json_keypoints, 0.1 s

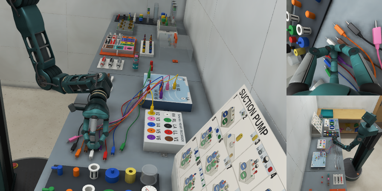R 319 -424 26, -14 -57 -81, 20 78 -59, 0, tips 0 -7 152, 7 4 152, -7 4 152. Base. Camera 242 -1289 705, 23 85 -48, 97 -22 9
{"arm": {"points": [335.5, -355.4, 122.8, 316.8, -431.9, 31.7, 320.8, -416.2, 20.0], "thumb": [0.0, -7.2, 151.8], "index": [7.4, 4.3, 152.0], "middle": [-7.5, 4.3, 152.0]}, "base": [0.0, 0.0, 0.000]}

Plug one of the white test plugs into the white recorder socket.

{"arm": {"points": [334.5, -358.3, 119.8, 315.7, -434.7, 28.7, 319.7, -419.1, 16.9], "thumb": [0.0, -3.7, 150.0], "index": [4.4, 2.3, 150.4], "middle": [-4.3, 2.2, 150.1]}}
